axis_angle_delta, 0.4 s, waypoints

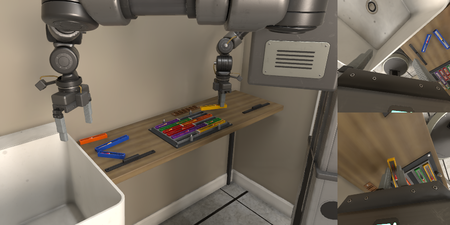R 288 -540 60, 1 1 -100, -56 83 0, 17. L 608 177 225, 0 0 -100, 0 -100 0, 110. Base. Camera 99 782 597, 31 -86 -41, -94 -33 -2

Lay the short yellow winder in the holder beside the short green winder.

right position: 2.6 7.8 -0.4; rotation: 0.02 -0.02 1.00 20.3; gripper: 1.0
left position: 0.0 0.0 0.0
base: 0.0 0.0 0.0
